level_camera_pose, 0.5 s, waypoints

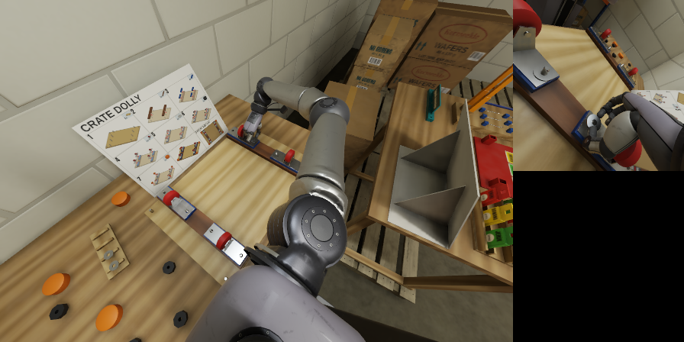R -12 535 494, 0 100 0, -59 0 -81, 11, tips 15 22 91, 15 54 91, 6 37 56, -8 35 50. Base. Head -54 57. Camera 594, 0 84 54, 100 0 0
R497634374500600500441500419011t500500500i500500500m500500500r500500500 B500500500 E500500

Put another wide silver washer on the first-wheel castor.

R497637374500600500441500419007t501502499i500498499r500501499 E501500
